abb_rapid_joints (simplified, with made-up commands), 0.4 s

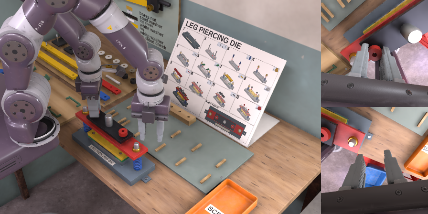R joints 42 5 24 115 0 36 103, 289 -397 172, -1 0 -100, 58 -81 0, 36. L joints -58 26 20 95 0 40 -169, 278 -157 133, 0 0 -100, -72 -69 0, 25. Torso joints 698. Base. Camera -305 -1026 934, 56 56 -61, 70 -71 0
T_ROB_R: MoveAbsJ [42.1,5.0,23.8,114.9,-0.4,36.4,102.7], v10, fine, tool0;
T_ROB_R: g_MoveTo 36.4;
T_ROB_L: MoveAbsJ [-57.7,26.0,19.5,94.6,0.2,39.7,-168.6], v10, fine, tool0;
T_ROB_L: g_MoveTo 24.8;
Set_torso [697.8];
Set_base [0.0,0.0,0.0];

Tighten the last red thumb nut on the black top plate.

T_ROB_R: MoveAbsJ [42.0,5.0,23.8,115.0,-0.4,36.4,102.8], v10, fine, tool0;
T_ROB_L: MoveAbsJ [-57.5,25.9,19.9,94.6,0.5,39.2,-134.2], v10, fine, tool0;
T_ROB_L: g_MoveTo 39.8;
